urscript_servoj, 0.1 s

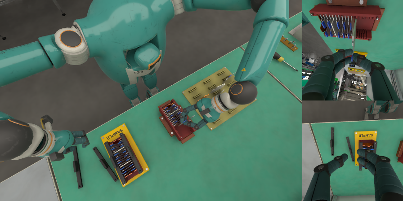R joints 80 104 -53 117 112 -98 -53, 342 -390 236, 0 0 -100, 0 100 0, 21, tips 0 -20 145, 12 18 147, -12 18 147. L joints 115 50 -108 91 -28 47 31, 465 -2 152, -14 -59 -80, 99 -7 -12, 0, tips 0 7 145, 12 -7 146, -12 -7 146. Torso joints 480. Base. Camera 501 -175 713, -32 17 -93, 53 85 -3
servoj([1.3927, 1.8136, -0.9185, 2.0359, 1.9559, -1.7054, -0.9335]) # right
rq_move(212) # right
set_thumb([0.000, -0.020, 0.145]) # right
set_index([0.012, 0.018, 0.147]) # right
set_middle([-0.012, 0.018, 0.147]) # right
servoj([1.9989, 0.8778, -1.8836, 1.5875, -0.4970, 0.8254, 0.5457]) # left
rq_move(255) # left
set_thumb([0.000, 0.007, 0.145]) # left
set_index([0.012, -0.007, 0.146]) # left
set_middle([-0.012, -0.007, 0.146]) # left
set_torso([0.480])
set_base([0.000, 0.000, 0.0000])

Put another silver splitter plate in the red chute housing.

servoj([1.3924, 1.8138, -0.9185, 2.0361, 1.9567, -1.7046, -0.9335]) # right
rq_move(211) # right
set_index([0.012, 0.019, 0.146]) # right
set_middle([-0.012, 0.019, 0.146]) # right
servoj([2.0010, 0.8477, -1.8779, 1.5694, -0.5003, 0.8201, 0.5516]) # left
set_thumb([0.000, -0.016, 0.131]) # left
set_index([0.012, 0.010, 0.137]) # left
set_middle([-0.012, 0.011, 0.137]) # left
